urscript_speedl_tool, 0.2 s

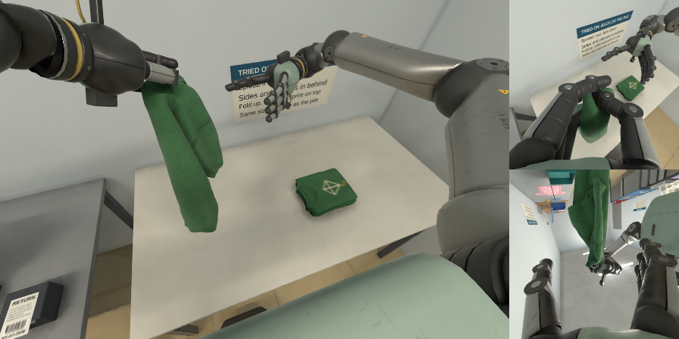R -11 272 453, -75 11 -65, 65 -7 -76, 126, tips 0 -75 145, 23 74 147, 0 74 147, -23 74 147. L -155 174 352, 27 56 78, 95 0 -32, 0, tips 0 4 141, 23 14 139, 0 -11 150, -23 10 141. Base. Head -18 50. Camera 856, 0 77 64, 100 0 0

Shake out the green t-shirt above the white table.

speedl(in_tool([-0.032, -0.009, 0.030, -0.12, 0.09, -0.18]), a=5) # right
rq_move(0) # right
set_thumb([0.000, 0.000, 0.000]) # right
set_index([0.000, 0.000, 0.000]) # right
set_middle([0.000, 0.000, 0.000]) # right
set_ring([0.000, 0.000, 0.000]) # right
speedl(in_tool([0.000, 0.000, 0.000, 0.00, 0.00, 0.00]), a=5) # left
rq_move(254) # left
set_thumb([0.000, 0.000, 0.000]) # left
set_index([0.000, 0.000, 0.000]) # left
set_middle([0.000, 0.000, 0.000]) # left
set_ring([0.000, 0.000, 0.000]) # left
set_base([0.000, 0.000, 0.00])
set_head([0.00, 0.00])
